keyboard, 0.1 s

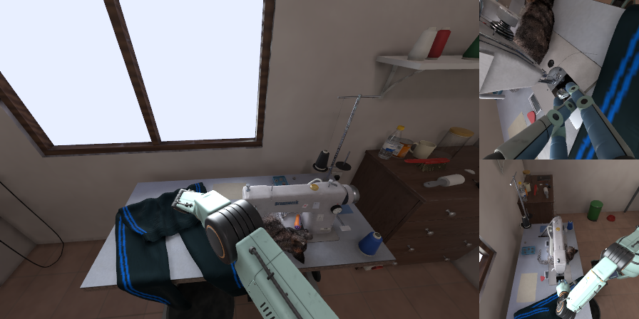R -24 694 457, 73 68 5, -66 73 -18, 30, tips 0 26 137, 15 13 156, -20 10 157. Base. Camera 754, 0 59 81, 100 0 0

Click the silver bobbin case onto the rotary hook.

> x3 B 7 5 0.0
